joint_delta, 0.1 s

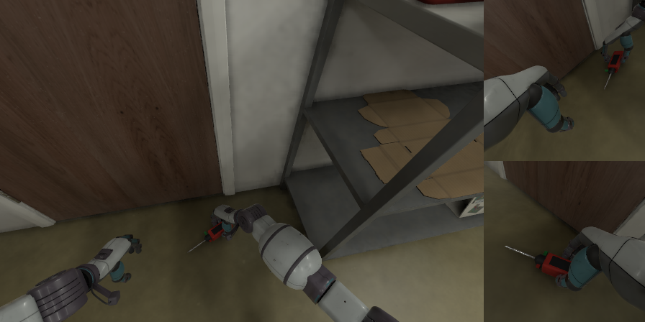R joints 57 13 -38 79 34 -41 -2, 693 53 33, -14 23 -96, 85 52 0, 36, tips 22 28 153, 30 84 154, 6 85 155. L joints 36 69 -38 123 4 -44 66, 541 335 200, 0 1 -100, -99 11 0, 58, tips 21 -19 153, 30 -97 155, 5 -97 155. Torso joints 21. Base. Head -6 52. Camera 340 -8 941, 62 -6 -78, -10 -99 0

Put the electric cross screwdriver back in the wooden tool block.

R493502503525487485513485t503530492i500482495m500489497 L500500500500500500500500t500500500i500501500m500501500 E501500
